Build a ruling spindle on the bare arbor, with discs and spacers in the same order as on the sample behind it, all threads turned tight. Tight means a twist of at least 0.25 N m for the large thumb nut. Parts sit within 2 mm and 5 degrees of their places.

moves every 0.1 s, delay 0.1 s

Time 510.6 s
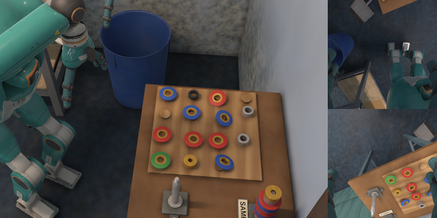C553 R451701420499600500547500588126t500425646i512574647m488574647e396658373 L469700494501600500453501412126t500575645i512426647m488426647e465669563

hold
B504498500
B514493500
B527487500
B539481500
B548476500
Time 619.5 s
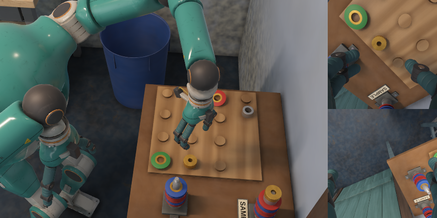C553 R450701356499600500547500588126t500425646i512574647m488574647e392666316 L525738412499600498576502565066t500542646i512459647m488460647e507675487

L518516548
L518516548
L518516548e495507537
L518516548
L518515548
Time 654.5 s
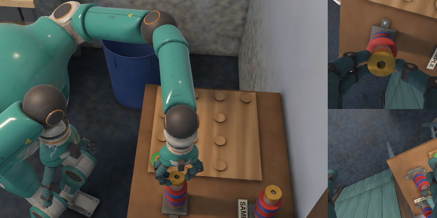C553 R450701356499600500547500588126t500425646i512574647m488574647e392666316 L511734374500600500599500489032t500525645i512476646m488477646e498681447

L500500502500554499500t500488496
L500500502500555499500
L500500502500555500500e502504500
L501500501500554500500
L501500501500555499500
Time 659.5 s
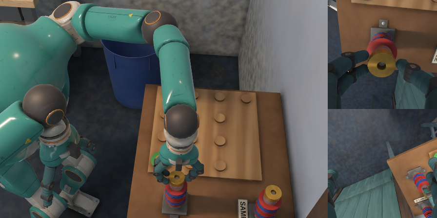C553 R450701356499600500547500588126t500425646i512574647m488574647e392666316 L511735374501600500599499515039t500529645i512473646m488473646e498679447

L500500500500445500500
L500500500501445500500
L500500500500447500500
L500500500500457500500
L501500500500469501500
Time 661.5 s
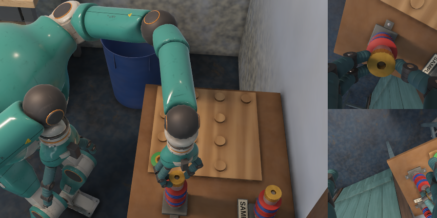C553 R450701356499600500547500588126t500425646i512574647m488574647e392666316 L511735374500600500600500509032t500525645i512476646m488476646e498680447

L500500501500555500500t500489497m500509498
L500500501500555500500t500488497i500509498
L500500501500555499500i500508498
L500500501500555499500
L500500501500554500500
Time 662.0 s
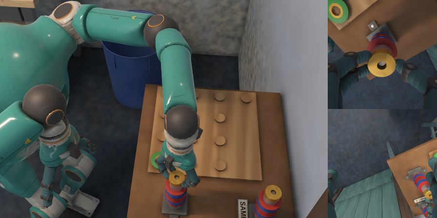C553 R450701356499600500547500588126t500425646i512574647m488574647e392666316 L511735374500600499560499420032t500525645i512477646m488477646e500684447

L500500501500554500500e501503499
L500500501500555500500
L500500501500555499500
L501500501500555499500
L501500501500554500500
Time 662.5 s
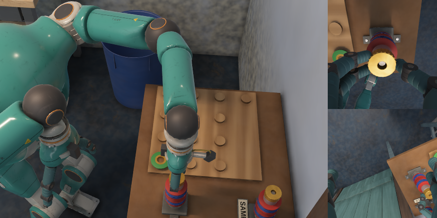C553 R450701356499600500547500588126t500425646i512574647m488574647e392666316 L510735374500600500464500407032t500525645i512477646m488477646e500686447

L501500501500554500500
L501500501500555500500
L501500501500555500500
L501500501499555500500
L501500500499555499500e501501501
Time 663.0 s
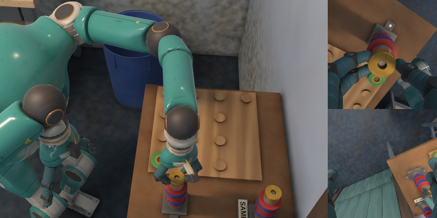C553 R450701356499600500547500588126t500425646i512574647m488574647e392666316 L510735374499600500402499482031t500525645i512477646m488477646e501689446

L501500500500555499500
L500500500500554500500
L501500500500554500500
L501500500499553500500
L500500500499544500500
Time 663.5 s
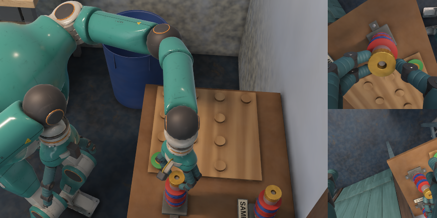C553 R450701356499600500547500588126t500425646i512574647m488574647e392666316 L511735374500600500432499574031t500525645i512477646m488477646e501691446

L500500500500531499500
L500500500500517499500
L500500500500506500500
hold
hold
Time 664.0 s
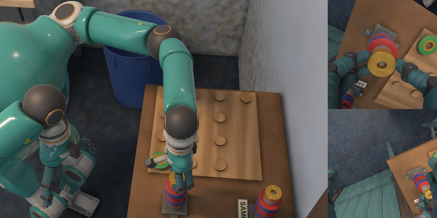C553 R450701356499600500547500588126t500425646i512574647m488574647e392666316 L511735374500600500466500594031t500525645i512477646m488477646e502691446

L500500500500498500500t500494498i500504499m500504499
L500500500500495500500t500501500i500501500m500501500
L500500500500489500500t500502500i500499500m500499500
L500500500500480500500t500502500i500497500m500498500
L500500500500465500500m500498500
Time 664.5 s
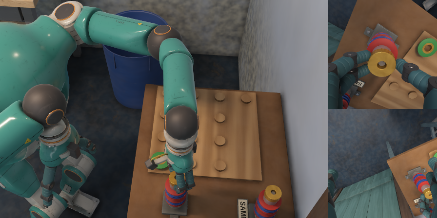C553 R450701356499600500547500588126t500425646i512574647m488574647e392666316 L511735374500600500454500589035t500527645i512475646m488475646e501691446

L500500500500453500500t500501500
L500500500500447500500e499494502
L501500500500445501500
L500500500500445501500m500499500
L500500500500445500500
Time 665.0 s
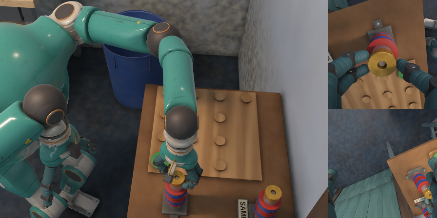C553 R450701356499600500547500588126t500425646i512574647m488574647e392666316 L511735374500600500402500519038t500528645i512473646m488474646e501689447

L500500500501445500500
L500500500501445500500i500499500
L500500500500445500500
L500500500500445500500
L501500500500445501500
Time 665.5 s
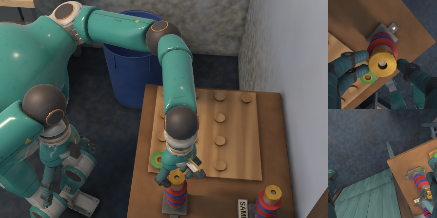C553 R450701356499600500547500588126t500425646i512574647m488574647e392666316 L511735374500600500433500426039t500529645i512473646m488473646e501687447

L500500500500446500500e498493501
L500500500500445500500
L500500500500445500500
L500499500500445500500
L500500500500445500500
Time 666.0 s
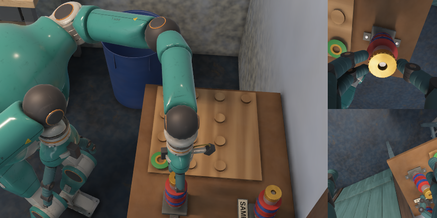C553 R450701356499600500547500588126t500425646i512574647m488574647e392666316 L511735374500600499528499404039t500529645i512472646m488473646e500684447

L500500500500445501500
L500500500500445501500
L500500501501445500500
L500500500501445500500m500499500e495491498
L500500500500445500500
